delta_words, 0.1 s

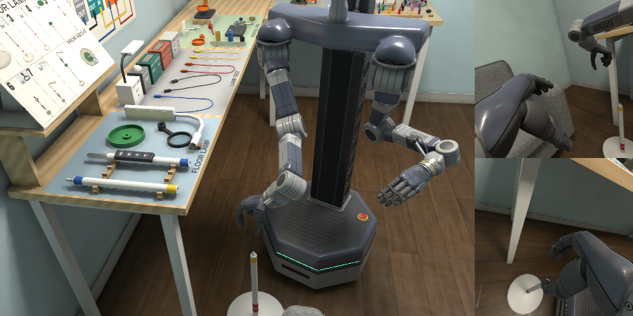R -6 936 878, -12 98 -13, -77 -1 63, 45, tips 15 17 124, 24 77 125, 6 77 125, -10 40 66, -21 39 59. L 433 871 935, -63 77 -7, 54 50 68, 96, tips 15 12 123, 21 -106 124, 4 -106 125, -13 -107 122, -28 -104 102. Base. Camera 1604, -3 60 80, 100 5 0

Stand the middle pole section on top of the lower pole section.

R left 14 up 33 near 18 tipnear 1 ccw 9 tipleft 2 open 1t501499500i500500500m500500500r500499500l500500500 L right 0 tipaway 0 B500500500
